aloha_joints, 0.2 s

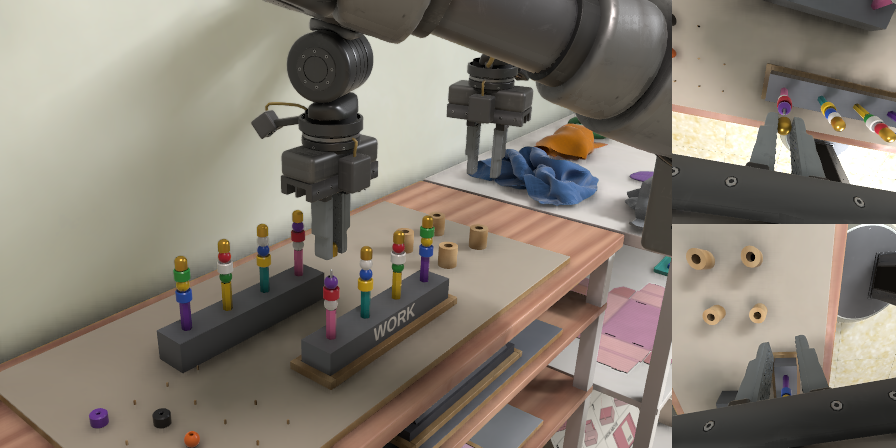R joints 114 0 -103 110 -70 19 100, 417 0 187, 0 0 -100, -98 -18 0, 25. L joints 124 51 -122 128 -73 14 162, 421 342 178, 0 0 -100, -2 -100 0, 14. Torso joints 699. Base. Camera -70 906 521, 60 -70 -39, -76 -65 0
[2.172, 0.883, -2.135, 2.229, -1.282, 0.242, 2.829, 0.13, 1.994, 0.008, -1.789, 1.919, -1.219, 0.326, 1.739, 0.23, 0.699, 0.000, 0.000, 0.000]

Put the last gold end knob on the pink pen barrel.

[2.160, 0.880, -2.135, 2.228, -1.276, 0.231, 2.831, 0.09, 1.994, 0.009, -1.789, 1.919, -1.219, 0.326, 1.738, 0.23, 0.699, 0.000, 0.000, 0.000]
